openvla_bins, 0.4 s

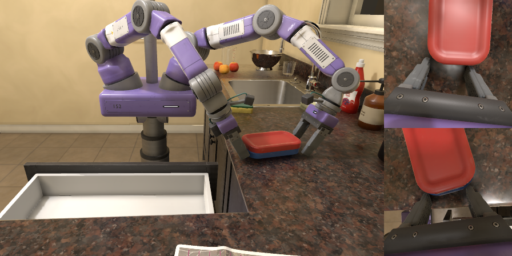R 143 59 787, 48 77 42, 13 41 -90, 70. L 338 53 814, -45 84 31, -13 -41 90, 70. Camera 1304, 2 -91 -41

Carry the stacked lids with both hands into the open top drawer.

141 128 129 127 127 128 190 115 128 126 128 126 127 190
